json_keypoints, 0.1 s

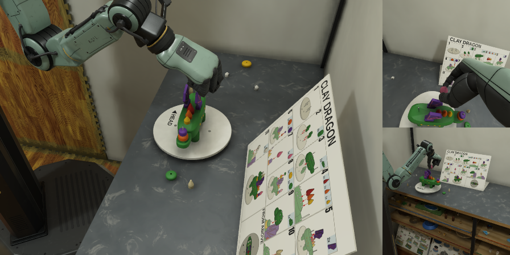R 514 -354 194, 26 22 -94, 66 -75 0, 8, tips 20 37 149, 22 74 150, 8 54 76, -13 51 67. Base. Camera 251 -992 715, 24 68 -69, 94 -34 -1
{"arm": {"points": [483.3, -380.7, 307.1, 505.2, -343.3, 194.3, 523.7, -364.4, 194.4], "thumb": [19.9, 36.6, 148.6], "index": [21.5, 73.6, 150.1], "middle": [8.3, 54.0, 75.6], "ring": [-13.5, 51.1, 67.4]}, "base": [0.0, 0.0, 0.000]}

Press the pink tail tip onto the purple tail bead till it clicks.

{"arm": {"points": [439.7, -409.7, 299.1, 463.4, -375.1, 186.2, 476.6, -390.0, 186.2], "thumb": [20.7, 48.9, 145.4], "index": [23.2, 61.8, 147.1], "middle": [8.3, 54.0, 75.5], "ring": [-13.5, 51.2, 67.4]}}
